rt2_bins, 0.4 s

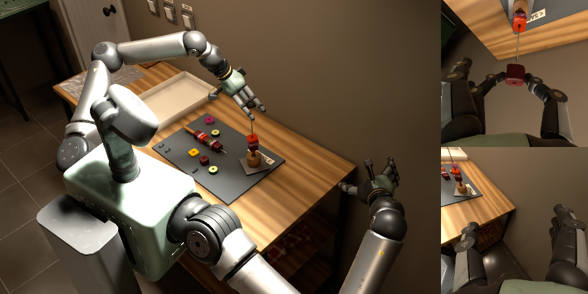R 528 -426 317, 77 48 -42, 62 -72 33, 126, tips 0 -75 145, 23 74 147, 0 74 147, -23 74 147. L 648 56 331, 39 -33 -86, 60 80 -3, 29, tips 0 25 145, 23 -78 145, 0 -22 146, -23 -82 144. Base. Camera -375 -690 1249, 56 50 -66, 60 -80 -9

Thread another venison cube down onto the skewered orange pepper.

0 128 128 128 128 128 128 0 128 128 128 128 128 128 128 128 128 128 128 128 128 128 113 128 128 128 227 128 128 128 128 128 128 128 128 128 128 128 128 128 128 128
